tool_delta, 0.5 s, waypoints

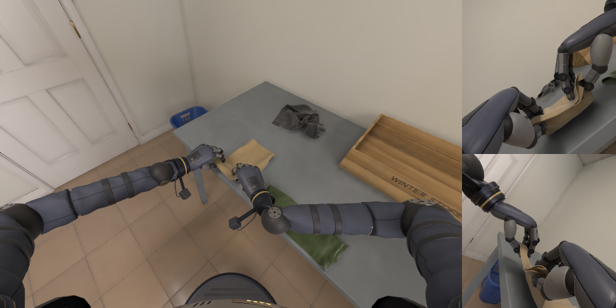R 21 549 355, -27 76 59, -27 -65 72, 0, tips 17 45 122, 22 59 126, 4 55 124, -13 52 122, -27 53 109. L -44 550 421, 51 77 39, -64 64 -43, 0, tips 17 -43 122, 21 -58 125, 4 -58 125, -12 -54 122, -27 -55 109. Base. Head 0 50. Camera 615, 0 77 64, 100 0 0

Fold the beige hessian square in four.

R436548485510514498500t500512495i499487495m500497499r500501500l500500500 L487421514479495503501t500488495i499510496m500504498l500499500 B500500500
